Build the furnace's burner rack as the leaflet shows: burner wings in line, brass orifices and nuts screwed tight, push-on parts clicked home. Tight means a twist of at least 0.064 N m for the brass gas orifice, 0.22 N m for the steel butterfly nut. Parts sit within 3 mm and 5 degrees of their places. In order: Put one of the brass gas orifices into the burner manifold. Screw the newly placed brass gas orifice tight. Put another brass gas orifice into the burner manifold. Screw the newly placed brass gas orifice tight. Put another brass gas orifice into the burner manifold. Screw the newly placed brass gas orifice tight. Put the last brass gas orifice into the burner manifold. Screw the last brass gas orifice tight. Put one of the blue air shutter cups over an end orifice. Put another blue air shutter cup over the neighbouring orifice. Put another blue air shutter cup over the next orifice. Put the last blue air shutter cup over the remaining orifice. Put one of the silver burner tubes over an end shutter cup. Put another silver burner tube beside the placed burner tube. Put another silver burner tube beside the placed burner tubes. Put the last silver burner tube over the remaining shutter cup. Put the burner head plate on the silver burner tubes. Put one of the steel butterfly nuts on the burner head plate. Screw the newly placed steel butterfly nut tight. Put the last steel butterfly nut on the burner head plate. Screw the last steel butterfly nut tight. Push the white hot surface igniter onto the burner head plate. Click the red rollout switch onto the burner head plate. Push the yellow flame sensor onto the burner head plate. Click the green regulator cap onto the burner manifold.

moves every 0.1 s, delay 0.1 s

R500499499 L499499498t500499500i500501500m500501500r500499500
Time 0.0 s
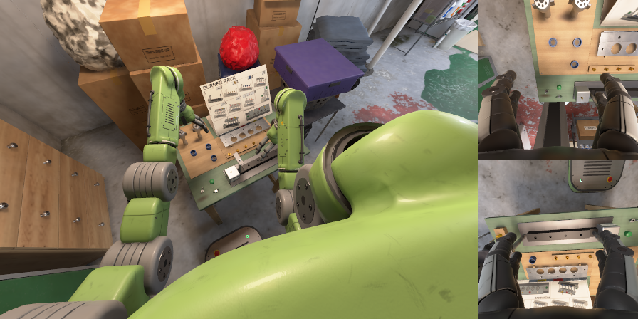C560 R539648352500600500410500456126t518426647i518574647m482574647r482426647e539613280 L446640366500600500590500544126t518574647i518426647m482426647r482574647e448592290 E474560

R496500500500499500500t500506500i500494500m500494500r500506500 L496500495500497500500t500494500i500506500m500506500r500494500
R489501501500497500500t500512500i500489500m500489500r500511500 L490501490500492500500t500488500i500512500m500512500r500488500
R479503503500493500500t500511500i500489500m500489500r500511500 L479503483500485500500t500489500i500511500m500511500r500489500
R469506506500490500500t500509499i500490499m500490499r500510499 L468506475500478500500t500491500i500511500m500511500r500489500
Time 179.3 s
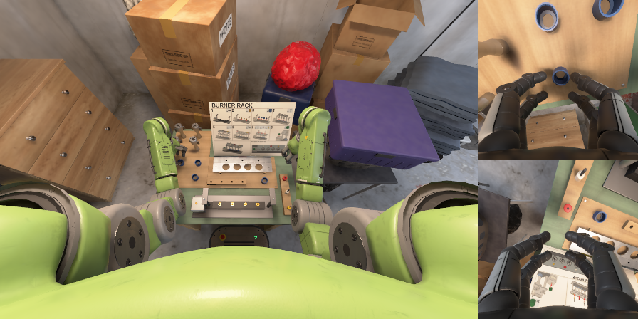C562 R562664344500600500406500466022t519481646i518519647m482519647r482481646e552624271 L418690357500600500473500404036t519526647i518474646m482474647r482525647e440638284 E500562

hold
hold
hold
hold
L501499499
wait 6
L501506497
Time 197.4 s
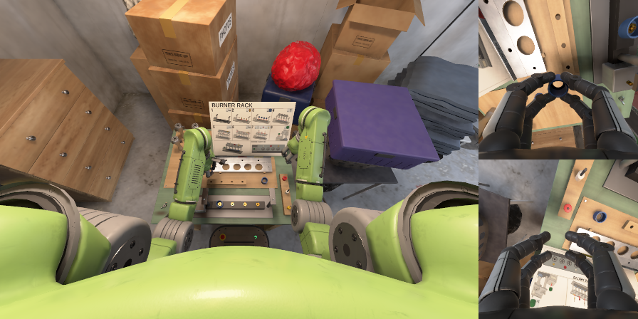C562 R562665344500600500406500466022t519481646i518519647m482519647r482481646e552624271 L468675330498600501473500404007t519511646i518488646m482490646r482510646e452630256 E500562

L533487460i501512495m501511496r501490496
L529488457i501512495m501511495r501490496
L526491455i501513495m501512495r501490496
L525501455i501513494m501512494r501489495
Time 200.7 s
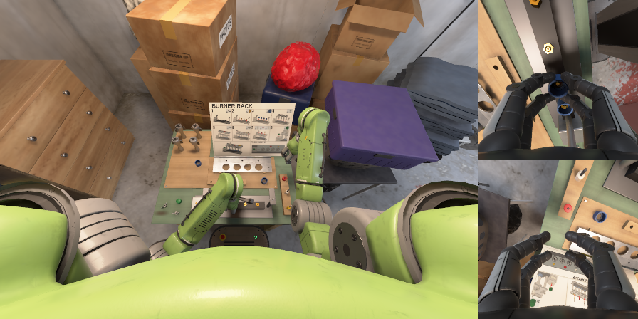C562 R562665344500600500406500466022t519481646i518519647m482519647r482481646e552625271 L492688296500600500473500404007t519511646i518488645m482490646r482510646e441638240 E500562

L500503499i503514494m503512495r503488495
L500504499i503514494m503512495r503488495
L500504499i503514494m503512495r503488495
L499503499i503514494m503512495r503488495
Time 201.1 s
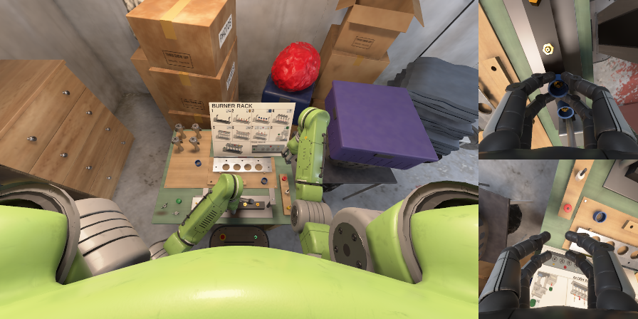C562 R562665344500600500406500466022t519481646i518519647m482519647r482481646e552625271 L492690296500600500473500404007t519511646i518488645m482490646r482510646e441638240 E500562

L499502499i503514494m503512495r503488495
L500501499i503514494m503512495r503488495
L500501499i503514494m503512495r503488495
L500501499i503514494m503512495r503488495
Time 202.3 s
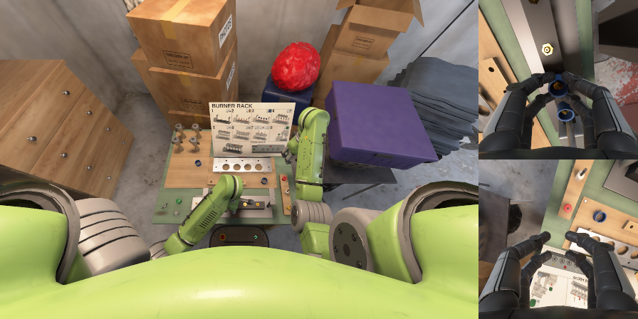C562 R562665344500600500406500466022t519481646i518519647m482519647r482481646e552625271 L492691296500600500473500404010t519512646i518486646m482488646r482512646e441638240 E500562

Lt500502500i500499500m500498500r500502500
Lt500502500i500498500m500498500r500502500
Lt499506500i500494500m500493500r500507500
Lt499513500i500486500m500485500r500514500
Lt499513500i500487500m500486500r500514500
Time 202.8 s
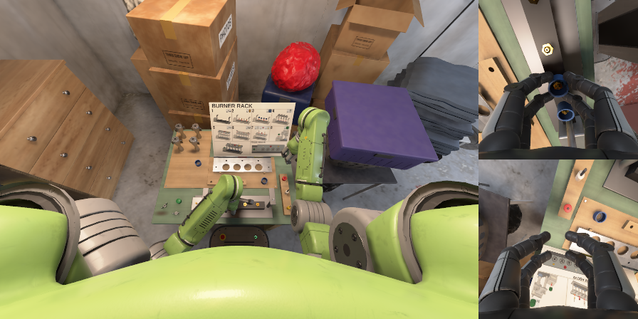C562 R562665344500600500406500466022t519481646i518519647m482519647r482481646e552625271 L492691296500600500473500404019t519517646i518482646m482484646r482516646e441638240 E500562

Lt500507500i500493500m500492500r500508500
Lt500501500i500499500m500498500r500502500
hold
hold
hold
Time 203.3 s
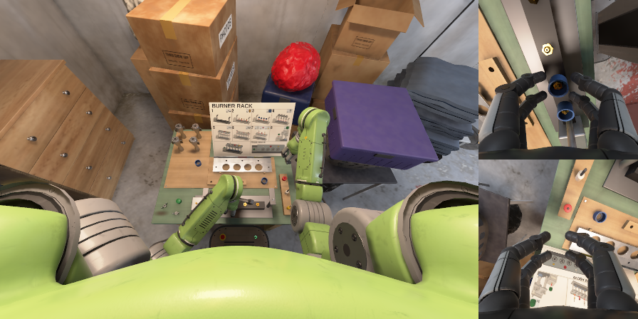C562 R562665344500600500406500466022t519481646i518519647m482519647r482481646e552625271 L492691296500600500473500404037t518526646i518473646m482473646r482526646e441638240 E500562

L500498499
L500492499
L499484500
L496473506
L493466514
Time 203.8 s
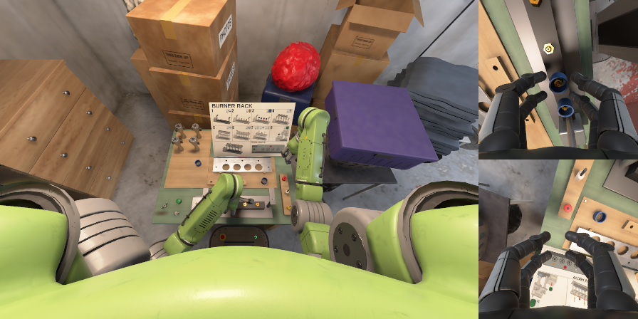C562 R562665344500600500406500466022t519481646i518519647m482519647r482481646e552625271 L492686297500600500473500404037t518526646i518474646m482474646r482526646e442637241 E500562

L488472527500500500500
L483484538
L480495544
L478503545
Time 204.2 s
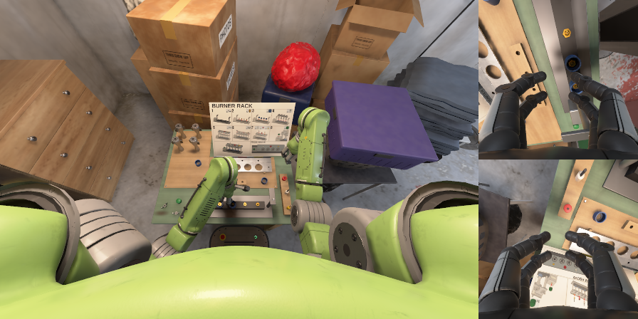C562 R562665345500600500406500466022t519481646i518519647m482519647r482481646e552625272 L486676310500600500473500404037t518526646i518474646m482474646r482526646e449634248 E500562

L476507543
L473508542
L470508539
L468507537
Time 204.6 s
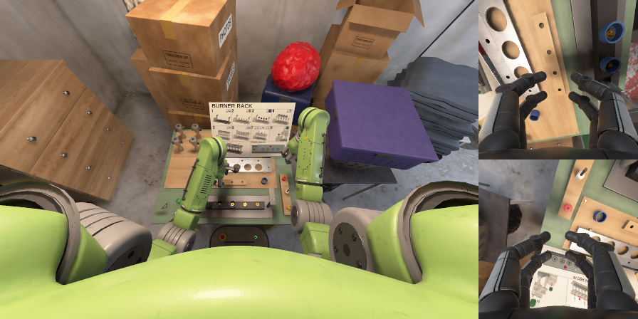C562 R562665344500600500406500466022t519481646i518519647m482519647r482481646e552625271 L475679329500600499473499404037t518526646i518474646m482474646r482526646e453635260 E500562

L465508534
L462508532
L459508530
L459508527
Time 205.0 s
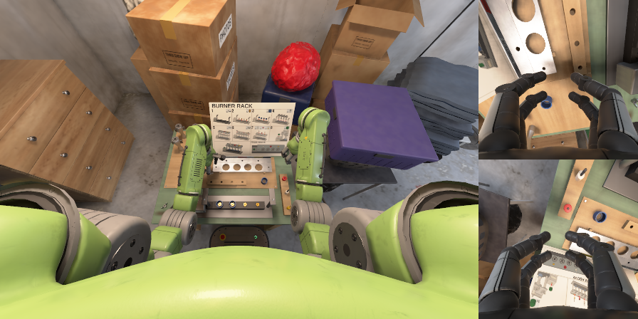C562 R562665344500600500406500466022t519481646i518519647m482519647r482481646e552625271 L460682344500600499473499404037t518526646i518474646m482474646r482526646e452634271 E500562

L462510524
L467513521
L478513514
L488512508
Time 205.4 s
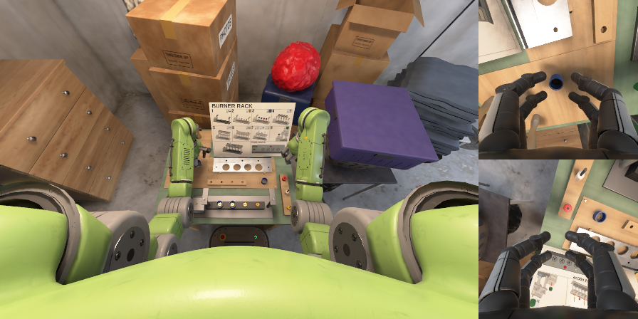C562 R562665344500600500406500466022t519481646i518519647m482519647r482481646e552625271 L444688355500600499473499404037t518526646i518474646m482474646r482526646e449634279 E500562

L495509503
L498506500
hold
hold
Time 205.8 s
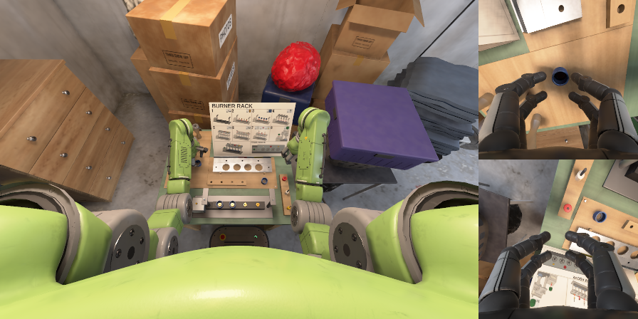C562 R562665344500600500406500466022t519481646i518519647m482519647r482481646e552625271 L442691356500600500473500404037t518526646i518474646m482474646r482526646e448634280 E500562

L500500499
hold
hold
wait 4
L501506497e500509499
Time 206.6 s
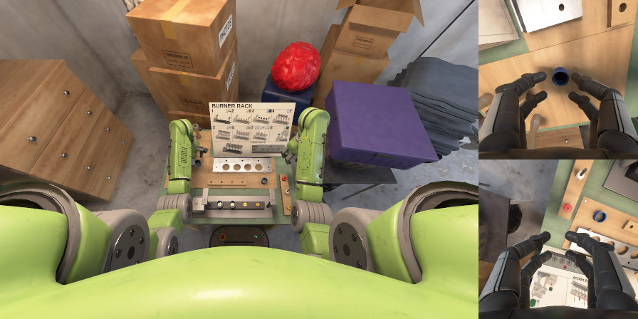C562 R562665344500600500406500466022t519481646i518519647m482519647r482481646e552625271 L442691356500600500473500404037t518526646i518474646m482474646r482526646e448634279 E500562

L502512495e501510497
L502514496
L501512498
L500510498
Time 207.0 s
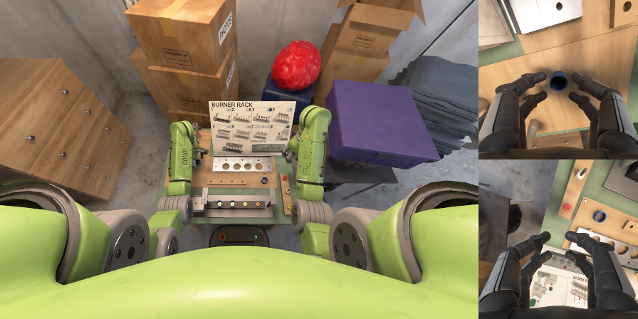C562 R562663344500600500406500466022t519481646i518519647m482519647r482481646e552624271 L443695355500600500473500404037t518526646i518474646m482474646r482526646e449636278 E500562

L500505499
L500502499
hold
hold
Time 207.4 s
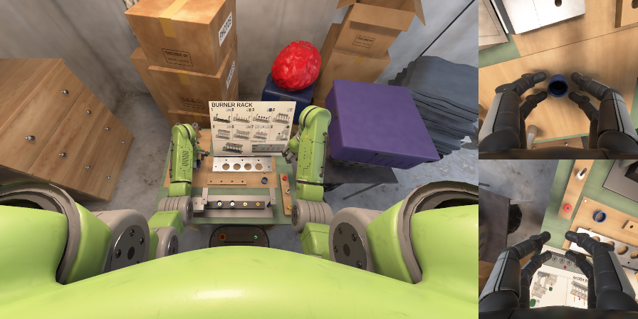C562 R562664344500600500406500466022t519481646i518519647m482519647r482481646e552624271 L443697355500600500473500404037t518526646i518474646m482474646r482526646e449636278 E500562

Lt500498500i500502500m500502500r500498500
L500500499t500493500i500507500m500508500r500492500
Lt500489500i500511500m500512500r500489500
Lt500489500i500511500m500512500r500489500
Lt500498500i500502500m500501500r500499500
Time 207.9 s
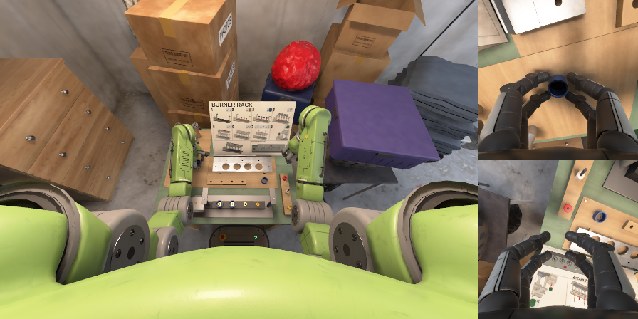C562 R562664344500600500406500466022t519481646i518519647m482519647r482481646e552624271 L443697355500600500473500404017t518516646i518483646m482484647r482516646e449636278 E500562

Lt500496499i500506498m500507498r500493498
Lt500492497i500512496m500512495r500487495
Lt500489496i500516494m500517493r500483493
L500498499r500486494
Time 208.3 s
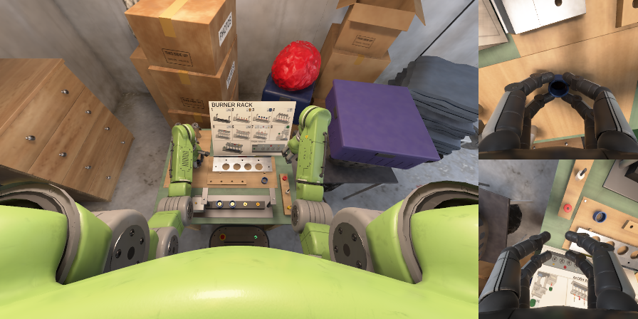C562 R562664344500600500406500466022t519481646i518519647m482519647r482481646e552624271 L443697355500600500473500404008t519512645i518488645m482489645r482511645e449636278 E500562

L502491498t499491496i500513495m500512495r500488495
L505483496m500511496
L517477490
L530475483
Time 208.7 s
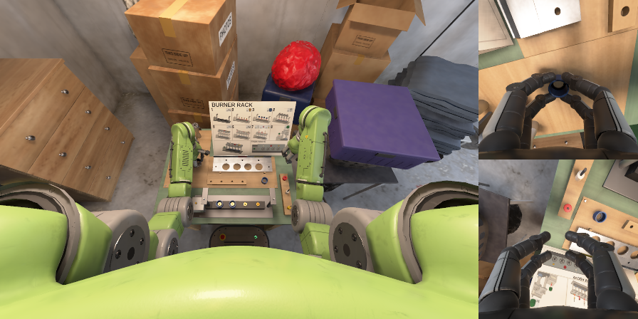C562 R562664344500600500406500466022t519481646i518519647m482519647r482481646e552624271 L446691353500600500473500404008t519512645i518488645m482490645r482510645e450636276 E500562

L539478478
L544485475
L546490474
L545491473
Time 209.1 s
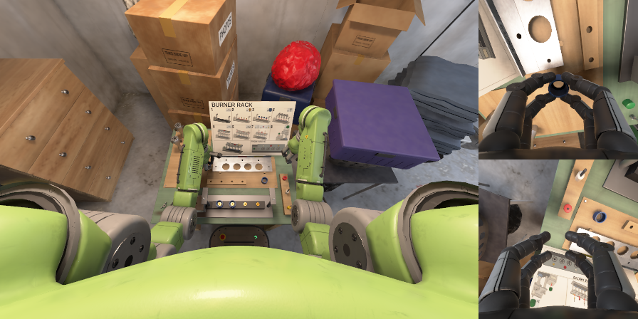C562 R562664344500600500406500466022t519481646i518519647m482519647r482481646e552624271 L464684343499600501473501404008t519512645i518488645m482490645r482510645e453636268 E500562

L543492470
L542492467
L539492464
L537492462
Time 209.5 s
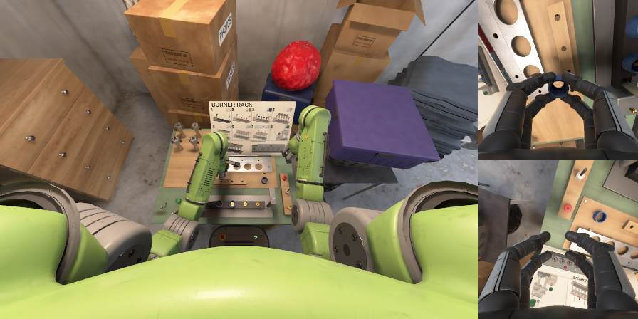C562 R562664344500600500406500466022t519481646i518519647m482519647r482481646e552624271 L483680329499600501473501404008t519512645i518488645m482490645r482510645e454637260 E500562

L535492459
L532493457
L530494456
L529497455
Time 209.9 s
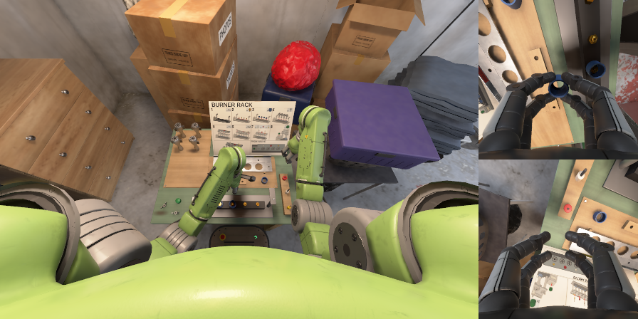C562 R562664344500600500406500466022t519481646i518519647m482519647r482481646e552624272 L497677311499600501473501404008t519512645i518488645m482490645r482510645e452637253 E500562

L526505458
L522512464
L514517477
L506518490
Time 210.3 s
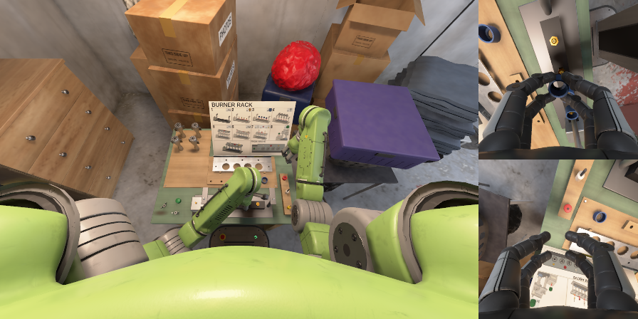C562 R562664344500600500406500466022t519481646i518519647m482519647r482481646e552624272 L506681297499600501473501404008t519512645i518488645m482490645r482510645e449639250 E500562

L502513496
L500507498i501513494m501511495r501489496
L499503499
hold
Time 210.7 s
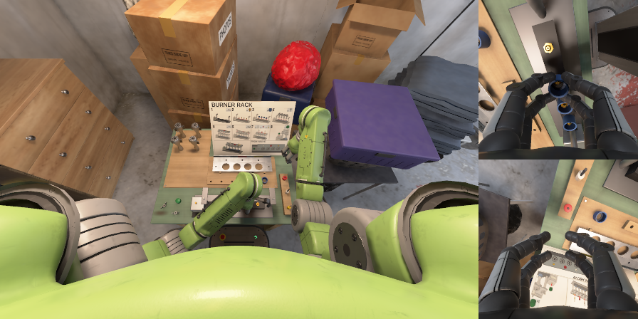C562 R562664344500600500406500466022t519481646i518519647m482519647r482481646e552624271 L507685296500600500473500404007t519512645i518489645m482490645r482511645e448641249 E500562

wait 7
L499500499
hold
L499500499i501513494m501510495r501488495
Li501513494m501510495r501488495
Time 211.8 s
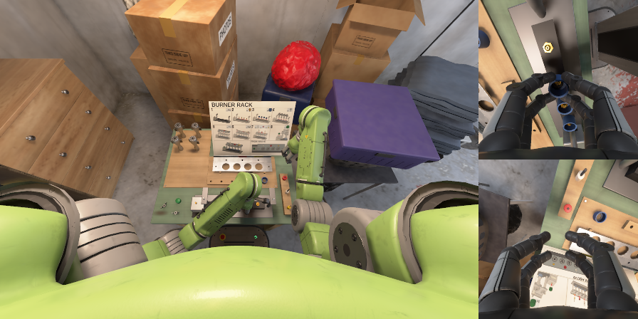C562 R562664344500600500406500466022t519481646i518519647m482519647r482481646e552624272 L507685296500600500473500404007t519512645i518489645m482490645r482511645e448641249 E500562

Li501513494m501510496r501488495
hold
hold
Li501513495m501511496r501488496
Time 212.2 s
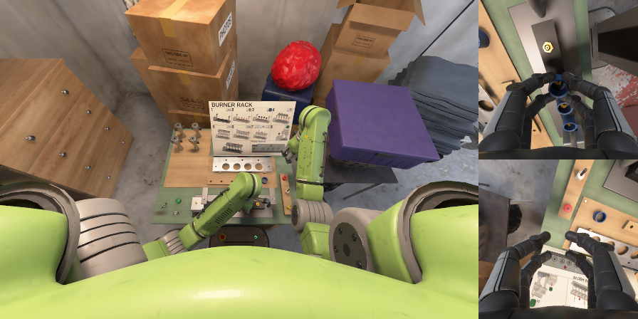C562 R562664344500600500406500466022t519481646i518519647m482519647r482481646e552624272 L507685296500600500473500404007t519512645i518489645m482490645r482511645e448641249 E500562

Li501513495m501511496r501488496
Li501513494m501511495r501488495
Li501513494m501511495r501488495
Li501513494m501511495r501488495
Li501513494m501510495r501488495
L500500500i501513494m501510495r501488494
L501501501i501513494m501510495r501488494
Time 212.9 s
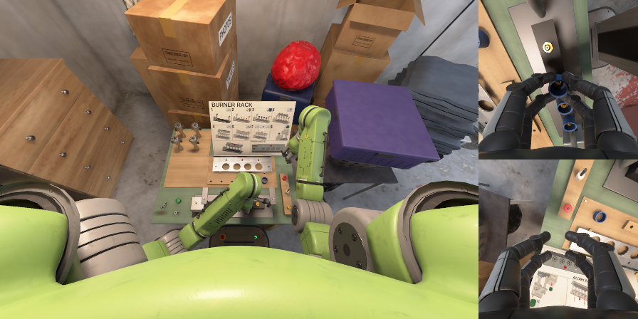C562 R562664344500600500406500466022t519481646i518519647m482519647r482481646e552624272 L507685296500600500473500404008t519512645i518489645m482490645r482510645e448641249 E500562

L501503501i501513494m501511496r501489495
L500504500i501513494m501511496r501489495
L499503499i501513494m502511496r502489495
L500503499i502513494m502511495r502489495
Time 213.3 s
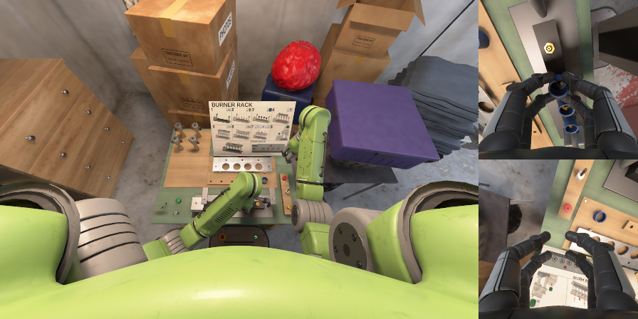C562 R562664344500600500406500466022t519481646i518519647m482519647r482481646e552624272 L507687297500600500473500404007t519512645i518489645m482490645r482510645e448641249 E500562

L500503499i502513494m502511495r502489495
L499503499i502513494m502511495r502488495
L499503499i502513494m502510495r502488495
L500502499i502513494m502510495r502488495
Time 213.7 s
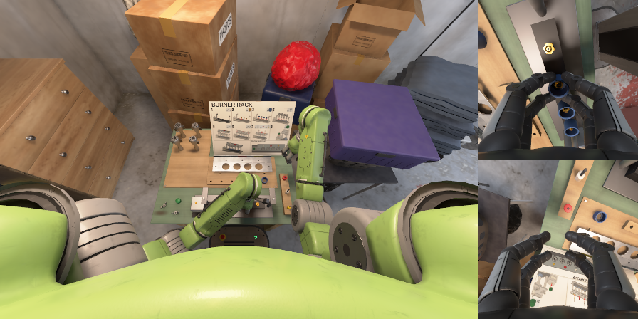C562 R562664344500600500406500466022t519481646i518519647m482519647r482481646e552624272 L507688297500600500473500404007t519512645i518489645m482490645r482510645e448641249 E500562

L500501499i502513494m502510495r502488495
L499501499i502513494m502510496r502488495
Li502513494m502510496r502488495
Li502513494m502510496r502488495
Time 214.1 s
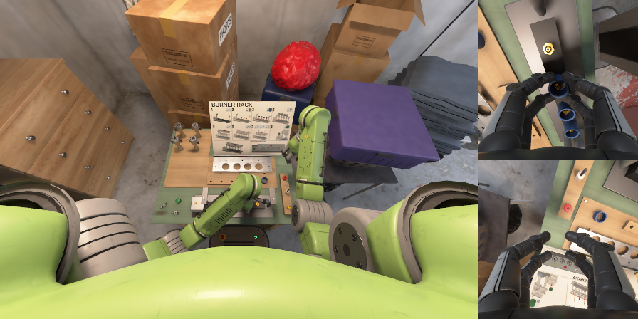C562 R562664344500600500406500466022t519481646i518519647m482519647r482481646e552624272 L507689297500600500473500404007t519512645i518489645m482490645r482510645e448641249 E500562

Li502513494m502511495r502489495
Li502513494m502511495r502489495
Rt500497500i500504500m500503500r500497500 Lt499493498i501510496m501508497r501491497
Rt500493500i500507500m500507500r500493500 Lt500498499i500504499m500503499r500497499
Lt500501500i500499500m500499500r500501500
Lt500501500i500499500m500499500r500501500
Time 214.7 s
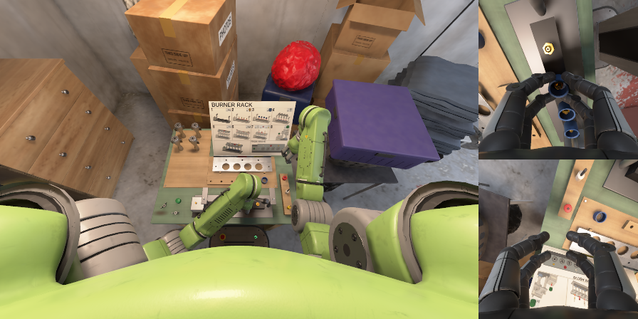C562 R562664344500600500406500466031t519476646i518523647m482523647r482477646e552624272 L507689297500600500473500404009t519512645i518488645m482489645r482511645e448641249 E500562

Lt500502500i500499500m500498500r500502500
L500500499t500502500i500498500m500498500r500502500
Lt499506500i500494500m500493500r500507500
Lt499509500i500491500m500489500r500510500
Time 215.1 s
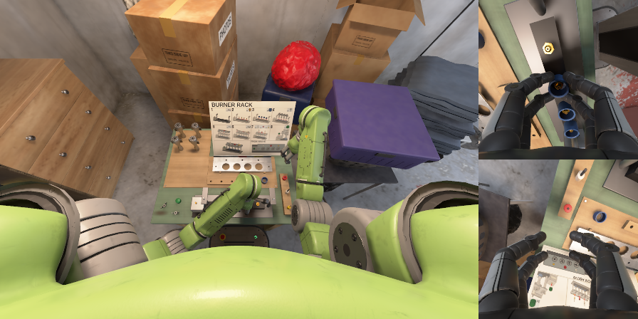C562 R562664344500600500406500466036t519474646i518526647m482526647r482474646e552624272 L507689297500600500473500404014t519515646i518485645m482487645r482514645e448641249 E500562

Lt499508501i500491501m500490501r500510501
Lt500504501i500496501m500495501r500505501
R499500499501501500500
R495503497501507500500
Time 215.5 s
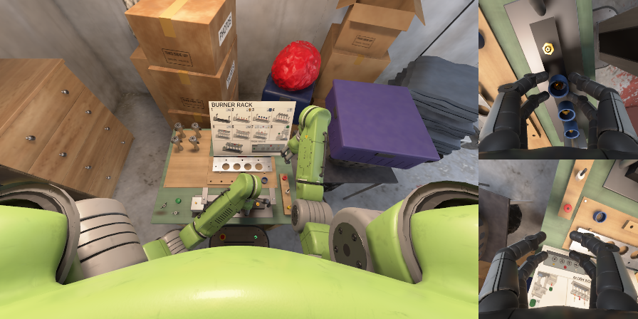C562 R562664344500600500406500466036t519474646i518526647m482526647r482474646e552624271 L507689297500600500473500404031t519523646i518477646m482477646r482523646e448641249 E500562

R490508493500516500500e497505494 L500498499
R483515489500528500500e496510488 L499491499
R477521486500539500500 L498483500500501500500
R473523484500545500500 L491475507500508500500
